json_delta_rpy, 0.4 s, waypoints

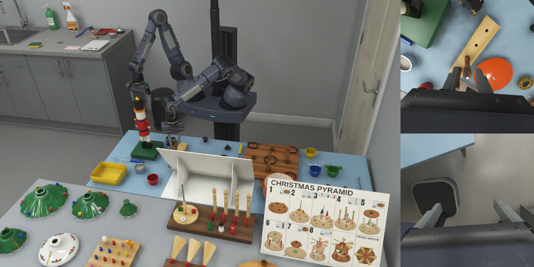R 272 -380 890, 0 0 -100, 0 -100 0, 110. L 541 14 872, 0 0 -100, -66 75 0, 36. Base. Camera 1704 822 1902, -71 -40 -58, -45 89 -6

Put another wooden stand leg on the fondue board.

{"right": {"position": {"x": -0.2, "y": 0.0, "z": 0.0}, "rotation": {"roll": 0.0, "pitch": -0.1, "yaw": 0.0}}, "left": {"position": {"x": -0.9, "y": -0.4, "z": -19.3}, "rotation": {"roll": 0.0, "pitch": 0.1, "yaw": 0.0}, "grip": 0.00}}
